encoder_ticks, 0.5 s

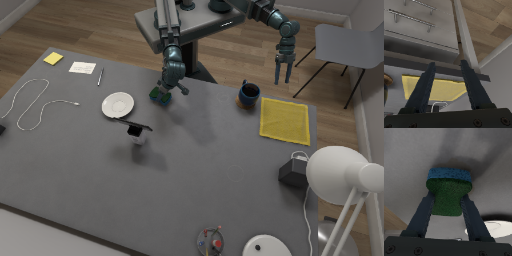R joints 20 30 30 -20 -105 124, 399 -381 20, -35 -22 -91, 54 -84 -1, 43. L joints 7 22 31 14 -63 -28, 613 187 31, 47 -16 -87, 31 95 0, 45. Torso joints 498. Camera 1002 -544 796, -42 24 -87, 48 88 0
2279,30,30,1825,858,3462,43,2128,22,31,2208,1330,1724,45,498

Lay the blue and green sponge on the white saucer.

2324,55,55,1811,876,3416,41,2128,21,31,2208,1331,1724,45,498
